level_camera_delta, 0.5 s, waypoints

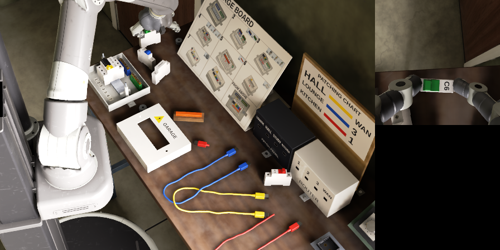R -133 1439 1555, -21 88 43, 89 -1 45, 40, tips 0 -33 176, 30 102 173, 0 30 178, -30 98 175. Camera 1521, 0 79 62, 100 0 0

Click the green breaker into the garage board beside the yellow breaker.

R466417441500497500484t500512497i500493504m500482495r500496501
